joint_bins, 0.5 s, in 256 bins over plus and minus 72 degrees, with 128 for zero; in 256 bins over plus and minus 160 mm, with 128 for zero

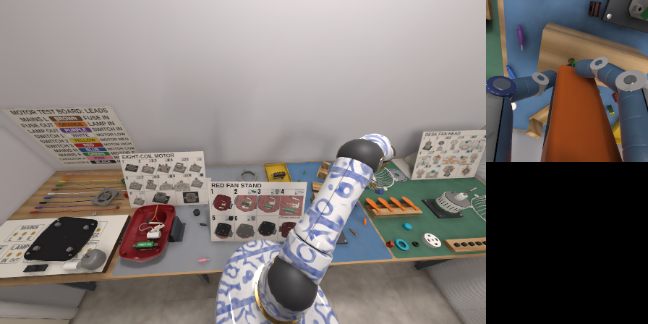R joints 51 51 -19 73 19 59 -135, 334 -505 945, 3 1 -100, 48 88 2, 35, tips 0 -20 144, 26 3 145, -23 19 144. Torso joints 585. Base. Head -15 45. Camera 19 130 1612, 68 -18 -71, -26 -97 0

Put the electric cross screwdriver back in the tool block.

128 129 128 128 128 127 128 37 128 116 135 147 135 141 112 137 138 128 128 128 128 128 128
